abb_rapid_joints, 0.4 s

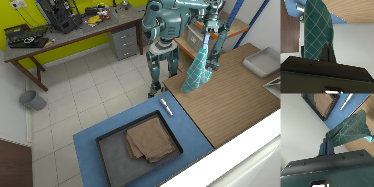R joints 148 12 -121 88 106 -89 8, 503 -117 532, 51 -41 -76, -58 48 -65, 2. L joints 47 52 -75 107 119 -2 -61, 502 67 200, 55 -81 -21, 83 56 1, 2. Torso joints 471. Base. Camera 908 -689 1021, -50 21 -84, 44 90 -4
T_ROB_R: MoveAbsJ [148.2,11.9,-121.4,88.1,106.4,-88.7,8.0], vmax, fine, tool0;
T_ROB_R: g_MoveTo 1.9;
T_ROB_L: MoveAbsJ [47.1,52.4,-74.9,107.2,119.4,-1.8,-60.6], vmax, fine, tool0;
T_ROB_L: g_MoveTo 1.9;
Set_torso [471.3];
Set_base [0.0,0.0,0.0];

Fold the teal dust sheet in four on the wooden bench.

T_ROB_R: MoveAbsJ [147.7,18.1,-120.0,93.9,104.9,-83.4,3.0], vmax, fine, tool0;
T_ROB_R: g_MoveTo 0.3;
T_ROB_L: MoveAbsJ [44.5,53.7,-59.9,101.1,121.0,-29.5,-65.4], vmax, fine, tool0;
T_ROB_L: g_MoveTo 0.0;
Set_base [0.0,0.1,0.0];
